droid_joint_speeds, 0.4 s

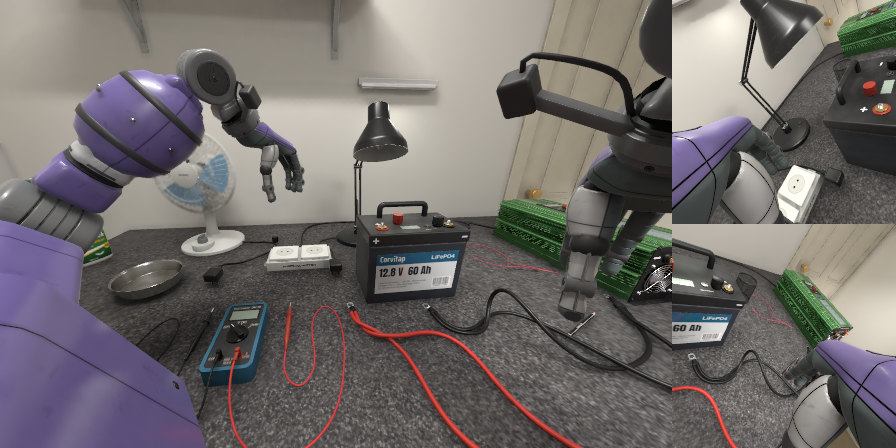R joints 136 12 -62 100 69 -115 78, 482 38 230, 0 0 -100, 100 0 0, 96, tips 15 -12 123, 21 106 124, 4 106 125, -13 107 122. L joints 52 98 22 98 90 -91 24, 429 480 262, 8 -3 -100, -96 -26 -7, 63, tips 15 -7 124, 21 -85 126, 4 -86 125, -12 -86 122. Torso joints 337. Base. Head 46 20. Camera 176 67 358, 66 67 -34, 72 -70 0

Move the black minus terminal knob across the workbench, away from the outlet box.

[0.00, 0.00, 0.00, 0.00, 0.00, 0.00, 0.00, 0.00, 0.000, 0.000, 0.000, 0.000, 0.000, 0.000, 0.000, 0.000, 0.000, 0.000, 0.000, 0.000, 0.06, -0.31, -0.09, -0.18, -0.63, 0.07, 0.28, 0.59, 0.000, -0.021, 0.000, 0.000, 0.019, 0.000, 0.000, 0.019, 0.000, 0.000, 0.018, 0.000, 0.000, 0.000, 0.000, 0.000, 0.00, 0.00]
